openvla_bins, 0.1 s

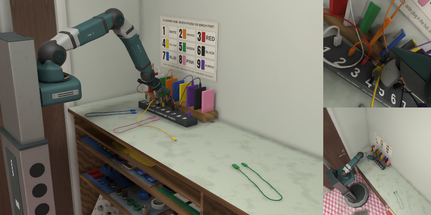R 9 -12 2198, 0 91 41, 79 -25 56, 9, tips 18 30 107, 18 64 108, 7 44 71. Base. Camera 732, -1 -95 -32

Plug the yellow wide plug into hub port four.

129 127 127 128 128 128 25 128 128 128 128 128 128 128 128 129 128 128 128
